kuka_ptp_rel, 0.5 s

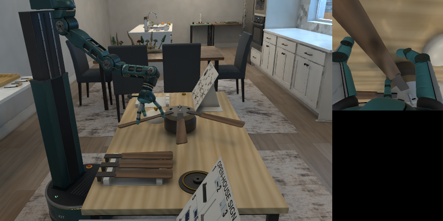R joints 1 47 41 -38 -96 -82, 593 -73 126, -3 3 -100, 19 98 3, 124, tips 0 -89 150, 28 16 153, -77 45 150. Torso joints 732. Base. Camera 1196 -1359 723, -33 87 -37, 94 34 -3

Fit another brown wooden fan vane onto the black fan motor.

PTP_REL {A1 0.39, A2 0.62, A3 3.04, A4 -0.34, A5 -2.65, A6 -2.58}
GRIP(125.1)
SET_thumb({thumb_x 0.0, thumb_y -0.9, thumb_z 0.1})
